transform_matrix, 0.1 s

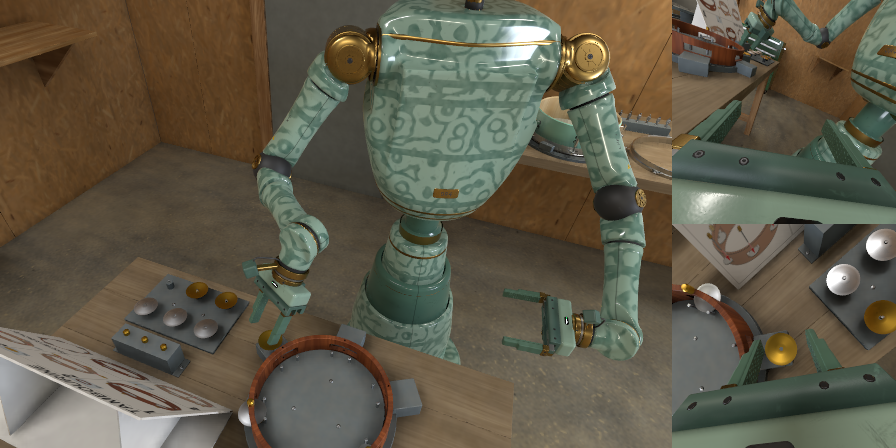R 436 -396 893, 33 -37 -87, -76 -65 -1, 58. L 383 120 885, -28 -96 -7, -95 26 15, 110. Base. Camera 953 -275 1590, -77 2 -63, -1 100 4
right matrix: 0.562 -0.758 0.331 0.436 -0.660 -0.653 -0.372 -0.396 0.498 -0.009 -0.867 0.893; gripper: 0.058
left matrix: 0.129 -0.953 -0.275 0.383 -0.109 0.262 -0.959 0.120 0.986 0.154 -0.070 0.885; gripper: 0.110
base: 0.000 0.000 0.000

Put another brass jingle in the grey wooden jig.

right matrix: 0.600 -0.722 0.345 0.410 -0.632 -0.692 -0.349 -0.432 0.491 -0.008 -0.871 0.910
left matrix: 0.128 -0.953 -0.275 0.383 -0.110 0.262 -0.959 0.120 0.986 0.153 -0.071 0.886
